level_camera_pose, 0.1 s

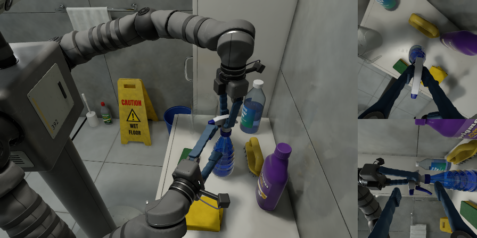R 75 473 436, 50 2 86, 18 98 -12, 85. L 125 465 520, 1 100 0, 31 0 -95, 14. Camera 711, -3 65 76, 100 5 0
R519618359550502586518598488085 L531616380501600500531500405014

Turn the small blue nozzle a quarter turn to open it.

R518615359554500584502600499085 L531616380501600500577500436000
